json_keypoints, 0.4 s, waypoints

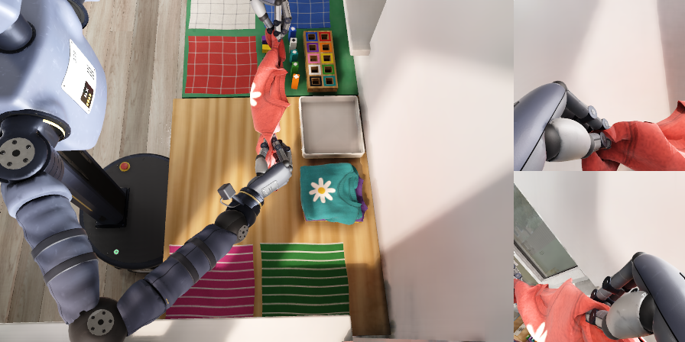R 538 -120 1136, -3 98 -21, 97 8 21, 0, tips 15 39 125, 22 53 126, 4 52 125, -12 47 122, -28 48 110. L 559 126 1207, 26 -51 -82, -88 23 -42, 0, tips 14 -43 125, 23 -52 126, 3 -51 127, -13 -47 122, -28 -49 109. Base. Camera 487 -534 1985, 2 37 -93, 100 -3 1
{"right": {"points": [542.3, -237.7, 1160.9, 528.7, -121.2, 1133.8, 548.2, -119.7, 1138.0], "thumb": [15.5, 38.9, 125.0], "index": [22.1, 52.7, 126.4], "middle": [4.5, 51.5, 125.4], "ring": [-12.1, 47.1, 122.0], "little": [-28.0, 48.4, 109.6]}, "left": {"points": [527.7, 186.6, 1305.9, 550.2, 128.1, 1203.1, 567.7, 123.4, 1211.5], "thumb": [14.1, -43.1, 125.3], "index": [23.0, -51.6, 126.1], "middle": [2.5, -51.4, 126.8], "ring": [-12.6, -46.7, 121.9], "little": [-27.6, -49.2, 109.3]}, "base": [0.0, 0.0, 0.000]}

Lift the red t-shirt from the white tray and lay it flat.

{"right": {"points": [544.7, -234.7, 1167.2, 533.5, -118.7, 1136.8, 553.0, -117.4, 1141.2], "thumb": [19.2, 74.0, 107.3], "index": [18.9, 30.8, 115.8], "middle": [4.8, 42.6, 120.5], "ring": [-12.1, 47.0, 122.1], "little": [-27.9, 48.4, 109.5]}, "left": {"points": [527.4, 186.5, 1306.2, 550.0, 128.0, 1203.3, 567.5, 123.4, 1211.8], "thumb": [19.7, -79.5, 107.1], "index": [18.4, -30.7, 116.3], "middle": [5.0, -38.6, 119.6], "ring": [-12.6, -46.6, 121.8], "little": [-27.5, -49.9, 109.3]}}
